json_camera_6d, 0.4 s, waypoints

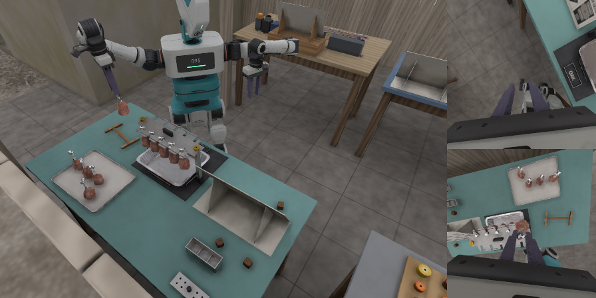R -467 -253 1154, 9 73 68, -57 -52 64, 24. L 159 -291 1420, 1 71 70, -84 38 -38, 38. Base. Camera 1091, -1 -71 -70
{"right": {"position": [-0.467, -0.253, 1.154], "rotation": [-0.817, 0.443, -0.369, -0.569, -0.521, 0.636], "gripper": 0.024}, "left": {"position": [0.159, -0.291, 1.420], "rotation": [0.536, 0.592, -0.602, -0.844, 0.382, -0.376], "gripper": 0.038}, "base": [0.000, 0.000, 0.000]}

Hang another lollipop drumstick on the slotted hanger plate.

{"right": {"position": [-0.315, -0.276, 1.172], "rotation": [-0.764, 0.499, -0.408, -0.633, -0.457, 0.626], "gripper": 0.020}, "left": {"position": [0.159, -0.291, 1.420], "rotation": [0.537, 0.591, -0.602, -0.844, 0.382, -0.378], "gripper": 0.038}, "base": [0.000, 0.000, 0.000]}
